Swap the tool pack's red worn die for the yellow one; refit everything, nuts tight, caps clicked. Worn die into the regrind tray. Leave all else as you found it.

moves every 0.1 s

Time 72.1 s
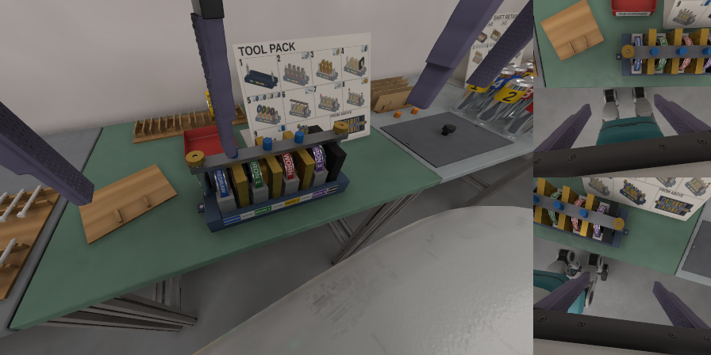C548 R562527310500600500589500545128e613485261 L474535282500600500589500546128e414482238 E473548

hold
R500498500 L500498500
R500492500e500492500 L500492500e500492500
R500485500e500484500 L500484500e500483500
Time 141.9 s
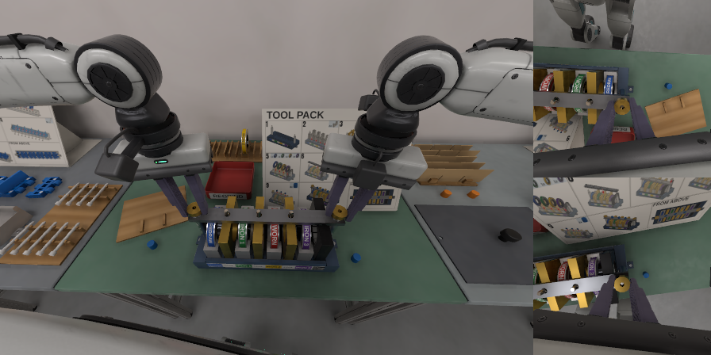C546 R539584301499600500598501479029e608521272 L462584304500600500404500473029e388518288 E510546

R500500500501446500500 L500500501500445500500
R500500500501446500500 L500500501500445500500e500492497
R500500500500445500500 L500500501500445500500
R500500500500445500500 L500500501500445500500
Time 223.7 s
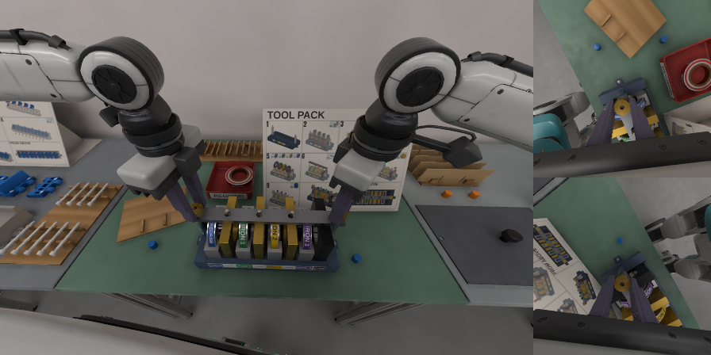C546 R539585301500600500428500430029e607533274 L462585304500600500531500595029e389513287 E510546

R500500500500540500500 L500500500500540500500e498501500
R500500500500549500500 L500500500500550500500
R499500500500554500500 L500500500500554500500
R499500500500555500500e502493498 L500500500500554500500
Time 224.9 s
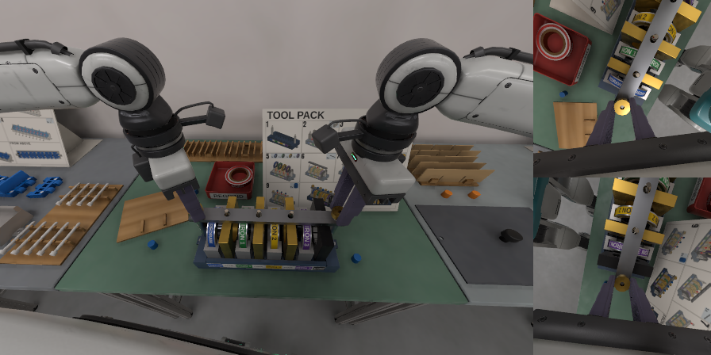C546 R539585301500600500504500600029e608527273 L462585304500600500543500410029e388520290 E510546

R498500501500554500500 L498500500500554500500
R498500501500554500500e498490499 L498500500500555500500
R498500501500555500500 L498500500500555500500
R498500501500555500500 L498500500500554500500e499503500
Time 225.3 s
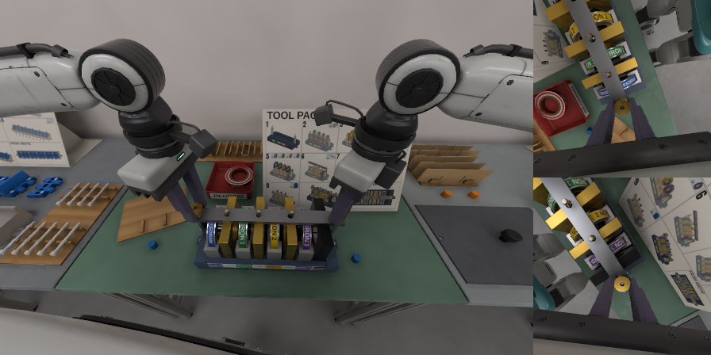C546 R539585301500600500569500572029e608523272 L462585304500600500471500404029e388523290 E510546

R498500502500555500500 L498500500500554500500
R498500502500554500500 L498500500500555500500
R499500502501554500500 L499500501500555500500
R499500502501555500500e499490498 L499500501500554500500e500503500
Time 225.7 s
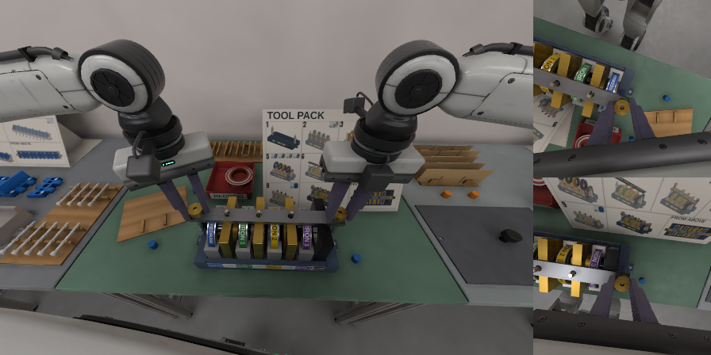C546 R539585301500600500599500487029e608521272 L462585303500600500406500467029e388525291 E510546

R499500502501555500500 L499500501500554500500
R499500502500555500500 L499500501500554500500
R499500502500555500500e498491498 L499500501500555500500e500503501
R500500502500553500500 L499500501500553500500
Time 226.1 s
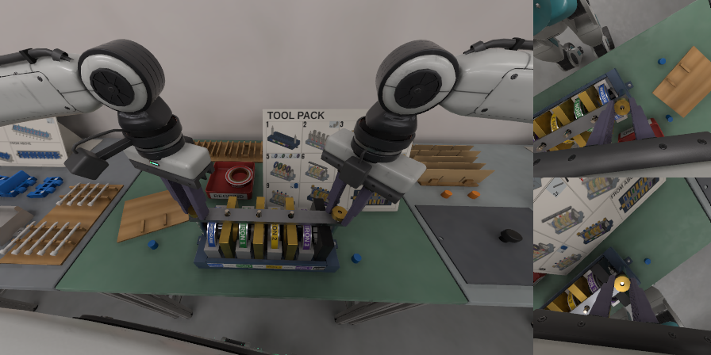C546 R539585301500600500556500417029e608517271 L462585304500600500412500548029e388527291 E510546

R500500501500544500500 L499500501500545500500
R500500501500534499500 L499500501500534500500
R500500501500519499500 L499500501500518500500
L500500501500506500500
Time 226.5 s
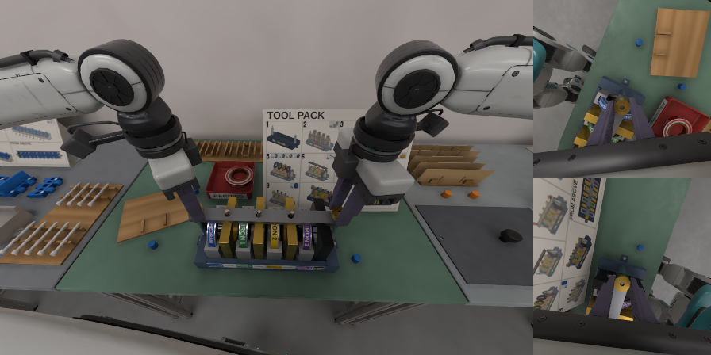C546 R539585301500600500508500400029e607515270 L462585304500600500447500585029e388528291 E510546

hold
R500500501500500500500
hold
R500500501500500500511 L500500500500499500511
hold
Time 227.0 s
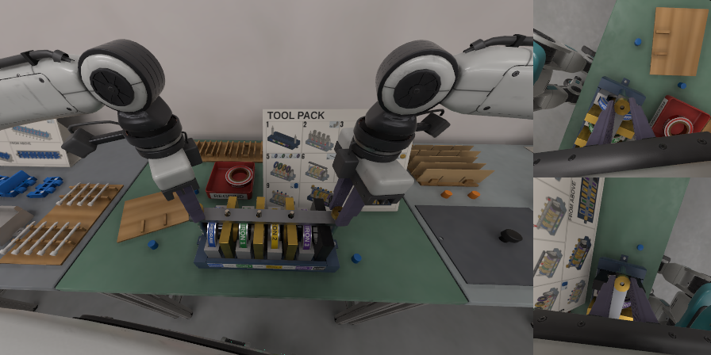C546 R539585301500600500507500400029e607515270 L462585304500600500447500585029e389528292 E510546

hold
hold
hold
hold
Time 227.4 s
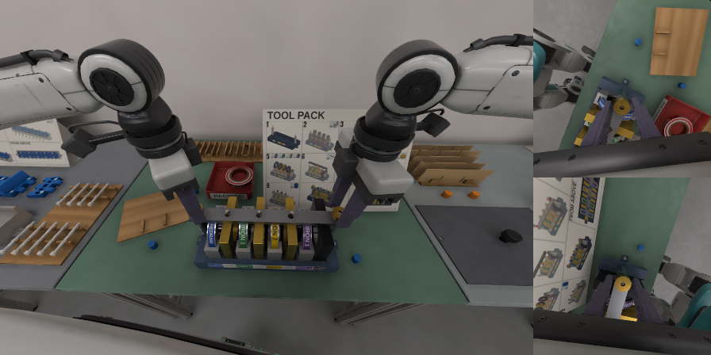C546 R539585302500600500507500400040e607515270 L462585303500600500447500585040e389528291 E510546

R500500499500498500500 L500500500500498500500
R500501500500487500500 L500500500500487500500
R500501500500473500500e500501501 L500500500500473500500e501495498
R500500500500459500500 L500500500500460500500
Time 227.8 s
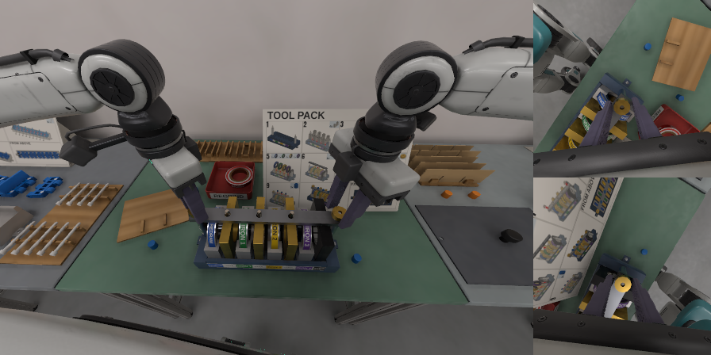C546 R539585301500600500536500407040e607516270 L462585304500600500425500566040e388527291 E510546

R500499500500450500500 L500500500500450500500
R500500500500447500500 L500500500500446500500e500496499
R500500500500446500500 L500500500500446500500
R500500500500445499500e500506502 L500500500500446500500e500494499
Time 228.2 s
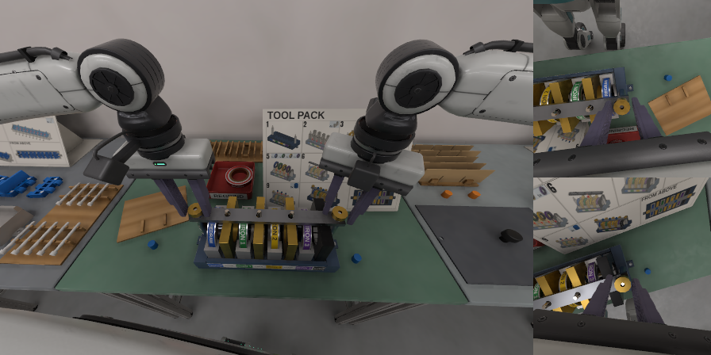C546 R539585301500600500588500453040e608519271 L462585303500600500400500501040e388526291 E510546

R500500500500445500500 L500500500500445500500
R500500500500446500500 L500500500500445500500
R500500500500446500500e500506501 L500500500500446500500e500494499
R500500500500445500500 L500500500500446500500
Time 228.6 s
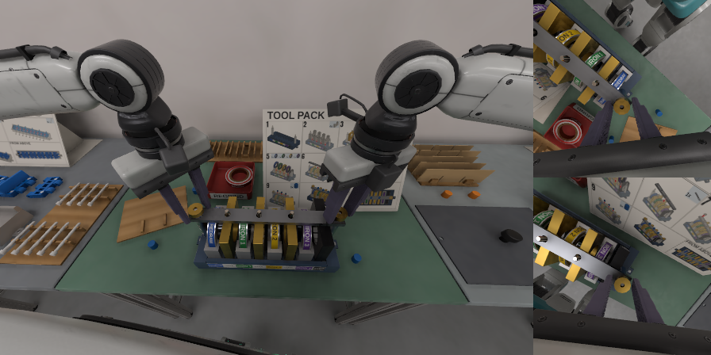C546 R539585301500600500590500544040e608522272 L462585304500600500440500420040e388523290 E510546

R500500500500445500500 L500500500499446500500
R500501500500446499500 L500500500499445500500e500494498
R500500500501446500500e499504501 L500500500500445500500
R500500500500446500500 L500500500500446500500
